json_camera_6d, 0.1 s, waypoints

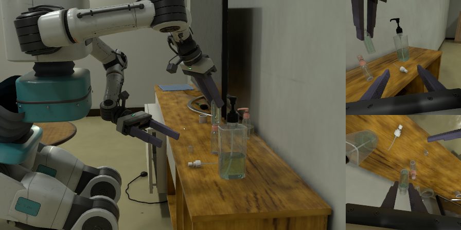R 140 -42 1438, 46 77 44, -49 -19 85, 31. L -18 78 1426, 80 37 -48, -57 20 -79, 86. Camera 485, -2 -97 -23
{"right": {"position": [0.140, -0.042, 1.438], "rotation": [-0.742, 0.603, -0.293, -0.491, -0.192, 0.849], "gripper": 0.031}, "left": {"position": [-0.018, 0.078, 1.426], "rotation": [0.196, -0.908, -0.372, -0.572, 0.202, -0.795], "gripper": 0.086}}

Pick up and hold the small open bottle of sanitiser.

{"right": {"position": [0.113, -0.042, 1.433], "rotation": [-0.726, 0.605, -0.328, -0.531, -0.189, 0.826], "gripper": 0.025}, "left": {"position": [-0.018, 0.078, 1.426], "rotation": [0.199, -0.906, -0.372, -0.578, 0.198, -0.792], "gripper": 0.086}}
